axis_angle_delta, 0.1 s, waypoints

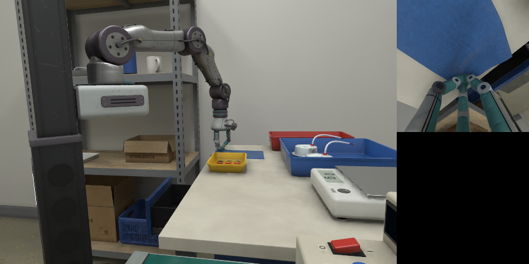R 493 68 766, -1 0 -100, -84 54 1, 0, tips 0 -4 123, 4 2 125, -8 5 125. Camera -153 -757 987, 54 83 -14, 83 -55 -3

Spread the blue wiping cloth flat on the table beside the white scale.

position: -0.3 -0.4 2.2; gripper: 5.0; thumb: 0.0 3.0 -2.5; index: -3.4 -2.0 -4.3; middle: 3.7 -2.1 -4.2
